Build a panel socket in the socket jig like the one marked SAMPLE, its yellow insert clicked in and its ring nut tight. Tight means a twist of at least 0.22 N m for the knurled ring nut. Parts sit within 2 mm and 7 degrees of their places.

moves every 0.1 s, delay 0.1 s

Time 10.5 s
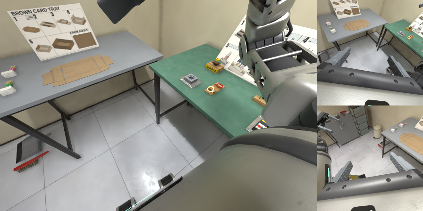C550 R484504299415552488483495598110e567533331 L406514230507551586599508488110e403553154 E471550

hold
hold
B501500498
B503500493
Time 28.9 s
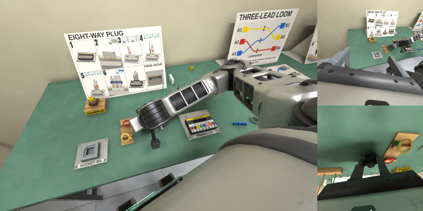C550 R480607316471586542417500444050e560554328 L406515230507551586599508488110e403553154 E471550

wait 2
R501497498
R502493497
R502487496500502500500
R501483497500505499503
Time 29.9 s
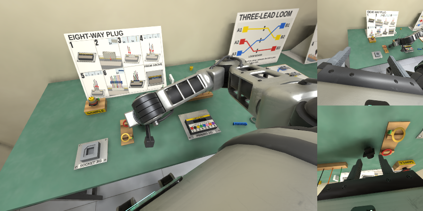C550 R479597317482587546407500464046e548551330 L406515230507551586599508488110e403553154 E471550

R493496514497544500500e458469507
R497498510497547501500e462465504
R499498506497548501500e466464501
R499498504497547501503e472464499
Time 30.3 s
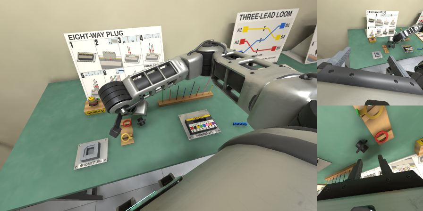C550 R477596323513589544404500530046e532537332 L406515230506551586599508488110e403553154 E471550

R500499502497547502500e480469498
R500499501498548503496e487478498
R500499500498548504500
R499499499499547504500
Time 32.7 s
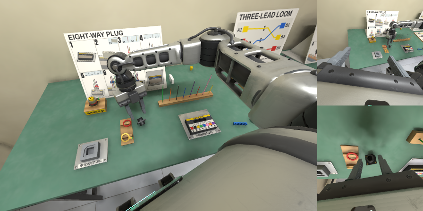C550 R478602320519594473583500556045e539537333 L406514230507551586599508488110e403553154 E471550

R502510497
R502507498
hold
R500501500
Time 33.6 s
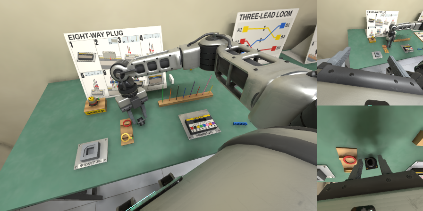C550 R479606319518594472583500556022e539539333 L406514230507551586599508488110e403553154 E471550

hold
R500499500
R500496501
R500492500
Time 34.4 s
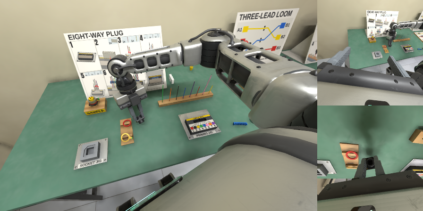C550 R477599318517596476580501560022e539534333 L406514230507551586599508488110e403553154 E471550

R472482480514477515500
R464486475516472520500
R459489472515469524500
R457491469513467527500
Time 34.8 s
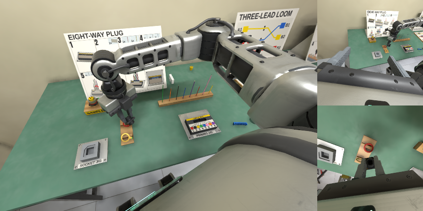C550 R462591307492600502548502588022e533530333 L406514230507551586599508488110e403553154 E471550

R456494467510467529500
R456497465506467530500e499512499
R460501465503469529500
R465504468501472526500
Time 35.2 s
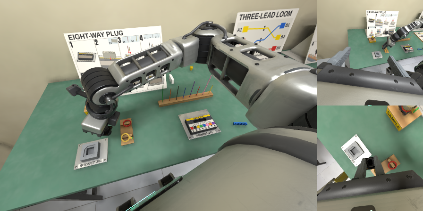C550 R446589294455589501506502600022e531535332 L406514230507551586599508488110e403553154 E471550

R474507475499479520500
R482509484498485514500
R491510492498492508500
R497508498
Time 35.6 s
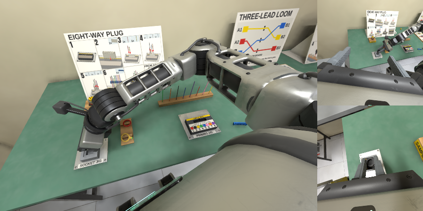C550 R435593284434574483476501597022e533544331 L406514230507551586599508488110e403553154 E471550

R499504500
R500502500500500500500
R500501500
hold
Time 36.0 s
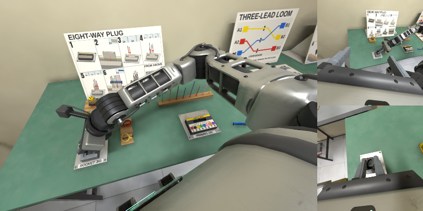C550 R435594284434573483476501597022e533545331 L406514230507551586599508488110e403553154 E471550

hold
R501501500
R501502500501500500500
R502504500
R502506499
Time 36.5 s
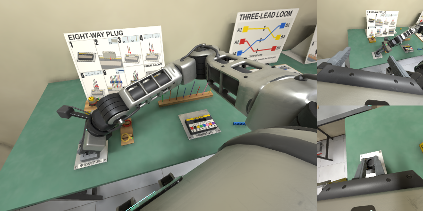C550 R435595284434573483476500597022e533545331 L406514230507551586599508488110e403553154 E471550

R501506500
R500505500
R500505500
R500506500
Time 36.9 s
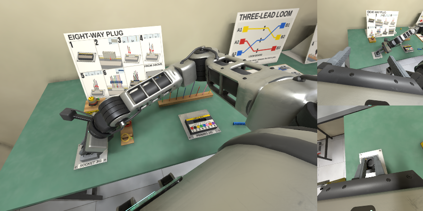C550 R436597284434573484476500597022e533547330 L406514230507551586599508488110e403553154 E471550

R500506500
R500505500
R500505500
R500505500e499499500
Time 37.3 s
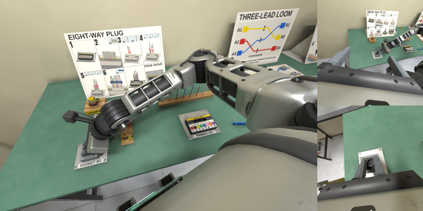C550 R436600284434573484476500597022e533548330 L406514230507551586599508488110e403553154 E471550

R500504500
R500502501
R500502500
hold
hold
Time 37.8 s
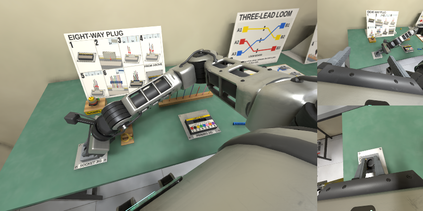C550 R436601284434573483476500597022e533548330 L406515230507551586599508488110e403553154 E471550

R500501500500500500515
R500500500500500500514
R500496500
R500490501
R503482505500501500500
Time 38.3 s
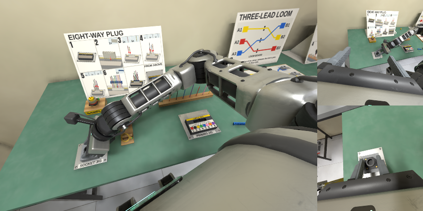C550 R436600284434573483476500597036e533547330 L406515230507551586599508488110e403553154 E471550

R508475509500503499500
R515466516500505499500
R521459523500507499500e525470508
R527458531500509499500e535467507
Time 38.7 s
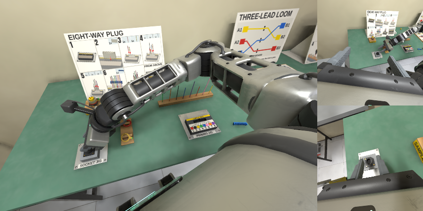C550 R440587290434574487481500598036e541538333 L406515230507551586599508488110e403553154 E471550

R531460536500511499500
R536467540500512498500
R539474543500513498504
R541480547500514498500
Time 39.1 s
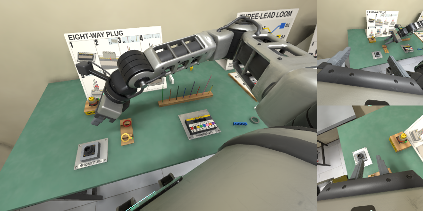C550 R455571305434575498498500600036e561528333 L406515230507551586599508488110e403553154 E471550

R543486549500515498497e552489485
R545491550500515497500e549492482
R546494550500515497500e546495479
R546497550500516498500
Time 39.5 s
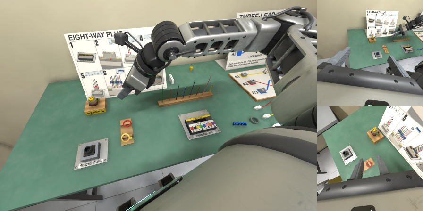C550 R474566326437577513520500598037e582525325 L406515230507551586599508488110e404553154 E471550

R545499550499516498500
R545500550499515498500
R546500550500515498505
R547500550500516498500
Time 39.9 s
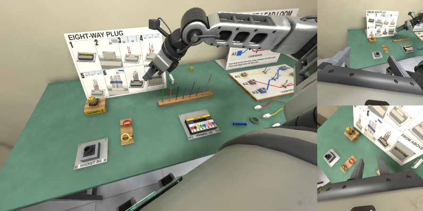C550 R493565348444579525541500591037e596525316 L406515230507551586599508488110e403553154 E471550

R547501550499516498500
R546502549499515498497
R546503549499515498500
R546505549499516498500
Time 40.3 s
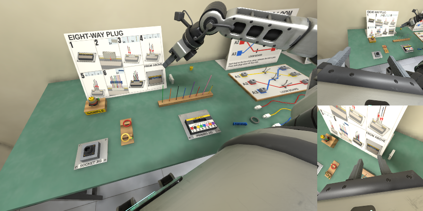C550 R513565369453580536561500579039e601526311 L406515230507551586599508488110e403553154 E471550

R546509548499516498500e500499500
R545513547499515498500e499499503
R544517546499514499500e496501505
R541525544499514499500e493504508
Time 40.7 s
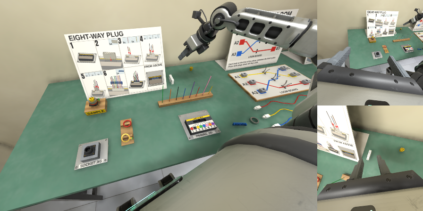C550 R533570390464582544577500563039e600527312 L406515230507551586599508488110e404554153 E471550

R538531541499513499500e489506511
R534537537499511498500e486506513
R530540533500510499500
R522537527500508499500
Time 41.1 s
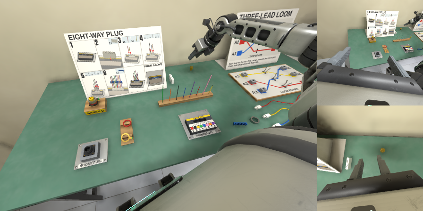C550 R550584407473584548588500548039e594529317 L406515230507551586599508488110e403553154 E471550

R515531520500506499500
R506520513
R501511508
R499505503500501500500
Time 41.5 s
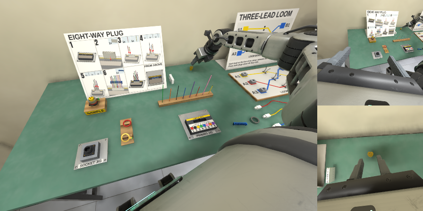C550 R555595415477584549591500542039e589533321 L406515230507551586599508488110e403553154 E471550

R499501501
hold
hold
R498503502500498500500
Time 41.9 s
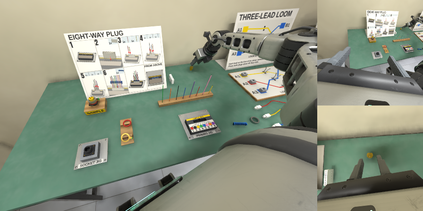C550 R555596415478584549591500541039e588533321 L406515230507551586599508488110e403553154 E471550

R497506505500497500500
R496510508500497500500
R495513509501497500500
R495514509501498500500
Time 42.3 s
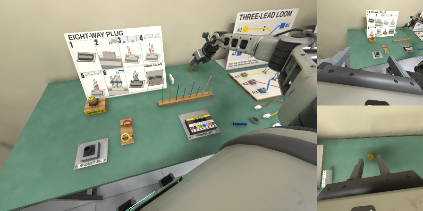C550 R554599418476584548589500545039e584536324 L406515230507551586599508488110e403553154 E471550

R496514508500499500500
R496511507
R497508504
R499503502
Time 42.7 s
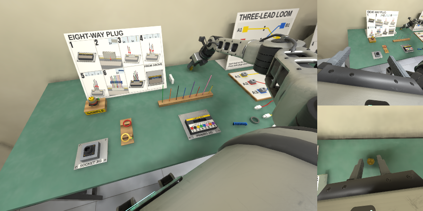C550 R552604421475584548589500546039e578539326 L406515230507551586599508488110e403553154 E471550

hold
hold
hold
R500500500500500500461
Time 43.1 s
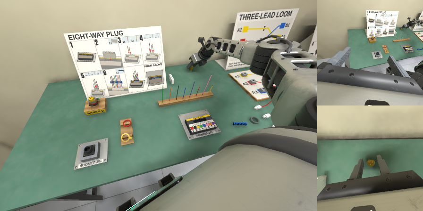C550 R552605421475584548589500546034e578539326 L406515230507551586599508488110e403553154 E471550

hold
hold
hold
R500498500
R500495500
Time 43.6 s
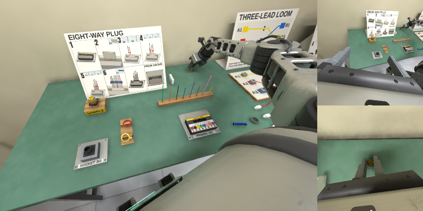C550 R552604421475584548589500546020e578539326 L406515230507551586599508488110e403553154 E471550

R498487497
R493478491
R487468484
R480461477
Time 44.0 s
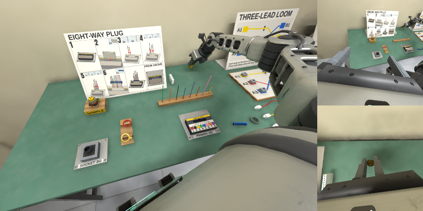C550 R548593416475584549589500546020e584534324 L406515230507551586599508488110e403553154 E471550

R474458470
R470461465499499500500
R466466461
R462473457
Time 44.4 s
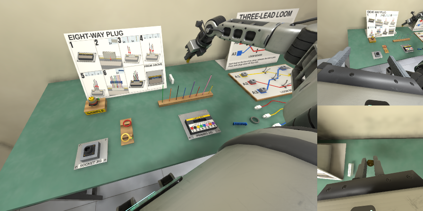C550 R534577401475584548588500547020e593527318 L406515230507551586599508488110e403553154 E471550

R460480454500499500500
R459485452
R458490451e497495502
R456493450499499500500e491493507
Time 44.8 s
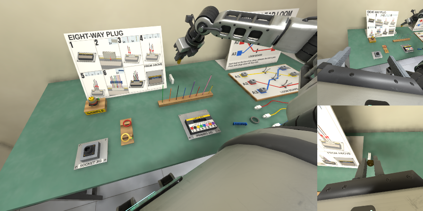C550 R519572383475584549588499547020e594525317 L406515230507551586599508488110e403553154 E471550

R456496450e486496511
R457499451e480495514
R457501450499499500500
R457500450
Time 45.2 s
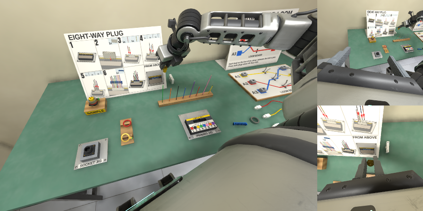C550 R500570361474584548588499548020e586523323 L406514230507551586599508488110e403553154 E471550

R457500450
R458501451500499500500
R458501451e449496518
R458501450e442495515
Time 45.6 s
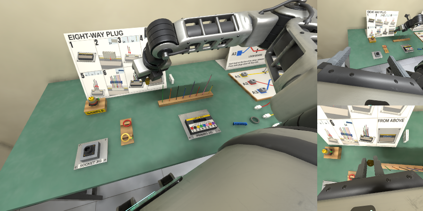C550 R480571337474584548587499549020e566522331 L406515230507551586599508488110e403553154 E471550

R457502450e435494510
R457504450499499501500
R458506451
R458509451500499500500
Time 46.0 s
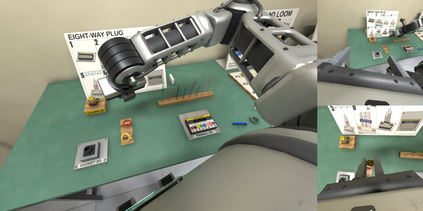C550 R462573315473584547587500550020e538521333 L406514230507551586599508488110e403552154 E471550

R459513451
R460518453
R463523456e444514475
R466527460e452514473
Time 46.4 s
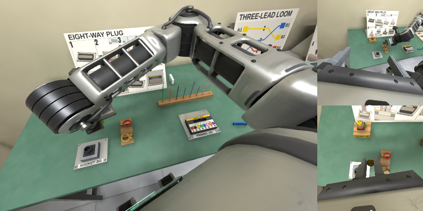C550 R445581296474584547587499550020e510526325 L406515230507551586599508488110e403553154 E471550

R472529467500499501500
R480527475
R487520485
R494513493499499500500
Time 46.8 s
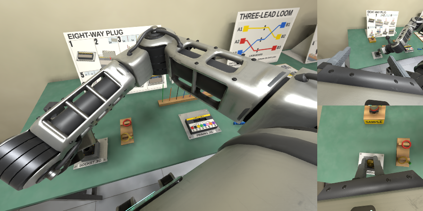C550 R437591286473584547586500550020e498531316 L406514230507551586599508488110e403552154 E471550

R499507499
R500503500
hold
hold
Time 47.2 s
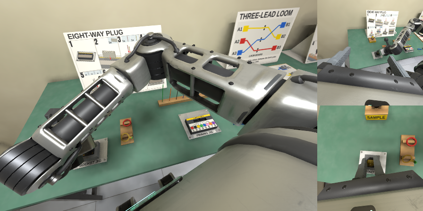C550 R437592286472584546586500551020e497533315 L406514230507551586599508488110e403552154 E471550

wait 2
R500501501
R499502501
R499503501501501500500
R499504500
R499505500
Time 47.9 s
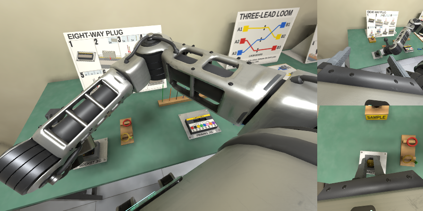C550 R436593287473584547586499550020e497533315 L406514230507551586599508488110e403552154 E471550

R500505500
R500505500
R500505500
R500505500
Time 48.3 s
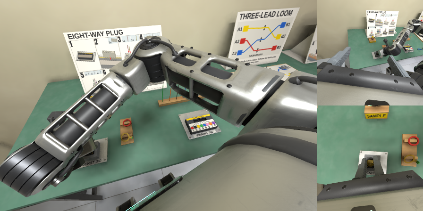C550 R436595287473584547586499550020e497534314 L406514230507551586599508488110e403552154 E471550

R500505500
R500505500
R500505500
R500506500
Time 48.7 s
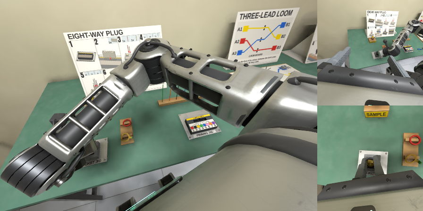C550 R436597287473583548586499550020e496535314 L406514230507551586599508488110e403552154 E471550

hold
R500506500499500500500
hold
R500500500500500500500
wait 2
